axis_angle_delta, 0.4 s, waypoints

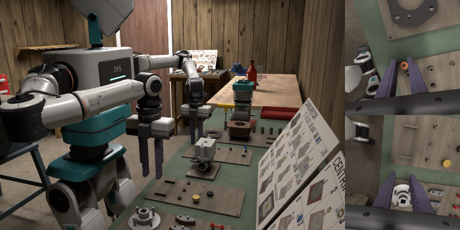R 385 -215 95, 0 0 -100, 100 3 0, 30. L 364 256 12, 1 0 -100, 100 -6 1, 21. Base. Camera 732 -863 480, -38 88 -28, 92 39 -3

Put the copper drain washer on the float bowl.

right position: 0.0 0.0 0.0
left position: -0.5 0.0 -0.1; rotation: -0.01 0.05 -1.00 3.0; gripper: 2.2
base: 0.0 0.0 0.0
